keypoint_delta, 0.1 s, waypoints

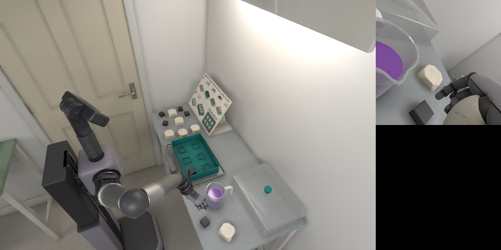R 28 993 497, 9 99 4, 77 -4 -63, 34, tips 12 7 105, 13 72 105, 5 36 62, -8 34 55. Base. Camera 1099, -2 68 73, 100 3 0

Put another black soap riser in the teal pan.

R519530445517495526506499503t500500500i499500500m500500500r500500500 B500500500
